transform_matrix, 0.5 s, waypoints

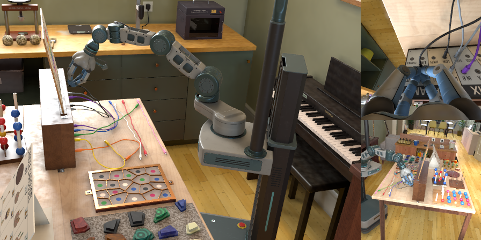R 800 -76 143, 46 18 -87, 30 89 35, 0, tips 0 -10 159, 13 0 159, 0 7 157, -9 0 159. Base. Camera 37 1670 925, 12 -88 -45, -98 -17 7
matrix: -0.837 0.299 0.459 0.800 0.419 0.889 0.184 -0.076 -0.353 0.346 -0.869 0.143; gripper: 0.000; thumb: 0.000 -0.010 0.159; index: 0.013 0.000 0.159; middle: 0.000 0.007 0.157; ring: -0.009 0.000 0.159
base: 0.000 0.000 0.000

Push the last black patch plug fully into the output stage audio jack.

matrix: -0.817 0.342 0.464 0.796 0.459 0.873 0.164 -0.077 -0.349 0.347 -0.871 0.144; thumb: 0.000 0.010 0.147; index: -0.014 0.000 0.142; middle: 0.000 -0.016 0.142; ring: 0.018 0.000 0.141
base: 0.000 0.000 0.001
